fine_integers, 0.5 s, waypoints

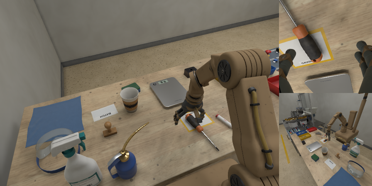R 390 -78 77, 8 -2 -100, 26 97 0, 95, tips 0 -55 122, 10 54 123, -10 54 123. Camera 11 242 642, 72 -22 -66, -34 -94 -7
39038,-7837,7655,4009,30309,-173,9532,0,-5528,12201,967,5444,12337,-967,5444,12337

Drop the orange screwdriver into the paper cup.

38447,-9214,7296,2747,30435,-146,7446,0,-4178,12202,967,4335,12337,-967,4335,12337
